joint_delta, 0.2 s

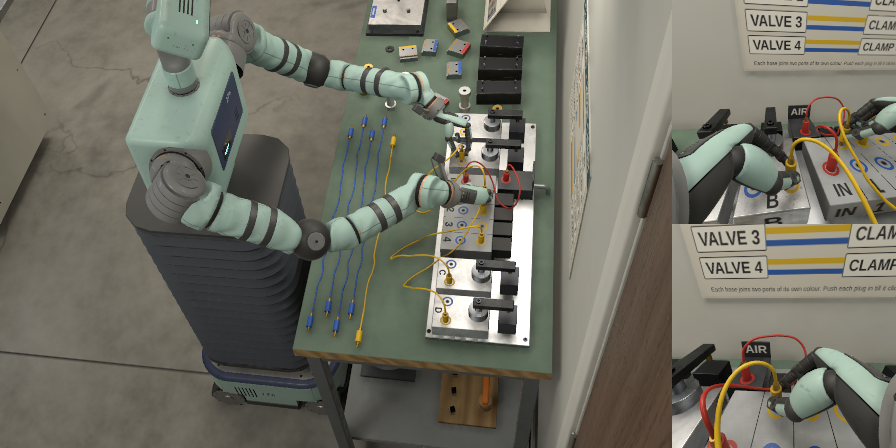R joints 56 7 -43 52 29 -40 97, 648 60 81, 21 68 -71, 96 -29 0, 2, tips 13 29 104, 13 49 106, 6 37 55. L joints 27 30 -17 86 59 -53 61, 583 179 80, 17 -68 -71, -97 -24 0, 2, tips 13 -30 104, 13 -52 105, 6 -37 55. Torso joints 330. Base. Camera 687 -1132 1615, -20 56 -80, 98 16 -13

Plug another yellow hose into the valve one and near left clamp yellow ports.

R499495498485495514496498t503524490i505477488m500500498 L499497498489499510489498t501488496i501511496m500500499 B500500500
